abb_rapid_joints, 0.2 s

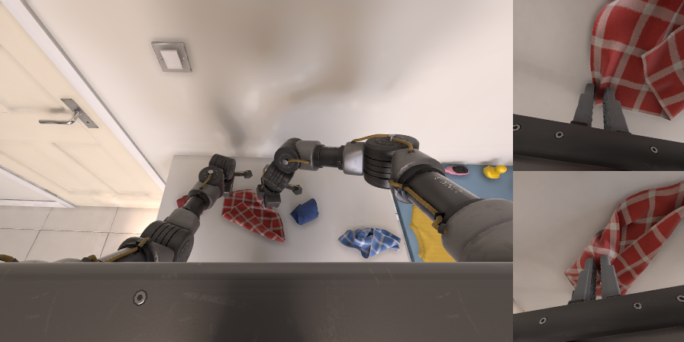R joints 56 9 -100 73 -55 -23 50, 442 -31 834, 1 18 -98, -99 -12 -3, 8. L joints 20 -6 -18 56 -1 -76 -75, 504 113 773, 0 0 -100, -100 8 0, 14. Torso joints 941. Base. Head 0 60. Camera 116 0 1620, 50 0 -87, 0 -100 0
T_ROB_R: MoveAbsJ [55.8,9.0,-99.8,73.3,-54.9,-22.9,49.8], vmax, fine, tool0;
T_ROB_R: g_MoveTo 8.2;
T_ROB_L: MoveAbsJ [19.9,-6.4,-17.8,55.7,-0.6,-76.4,-75.0], vmax, fine, tool0;
T_ROB_L: g_MoveTo 14.0;
Set_torso [940.6];
Set_base [0.0,0.0,0.0];
Set_head [0.0,59.9];

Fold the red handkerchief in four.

T_ROB_R: MoveAbsJ [55.8,8.9,-99.8,73.1,-54.9,-22.8,49.7], vmax, fine, tool0;
T_ROB_R: g_MoveTo 7.2;
T_ROB_L: MoveAbsJ [20.1,-6.5,-17.7,54.8,-0.6,-75.8,-75.1], vmax, fine, tool0;
T_ROB_L: g_MoveTo 7.0;
